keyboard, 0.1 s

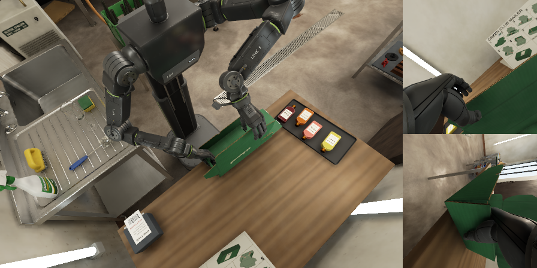R -58 916 261, 29 76 -58, 86 6 50, 4, tips 14 41 104, 17 58 104, 3 58 105, -11 58 102, -23 61 92. L 115 636 302, 11 98 -13, -61 17 77, 42, tips 13 -17 104, 18 -72 106, 4 -71 105, -10 -75 103, -23 -77 91. Base. Camera 945, -9 90 43, 99 10 0

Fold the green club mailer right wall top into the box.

R> a2 s1 q1 x4 L> z11 index 0 2 0 middle -1 1 0 ring 0 1 0
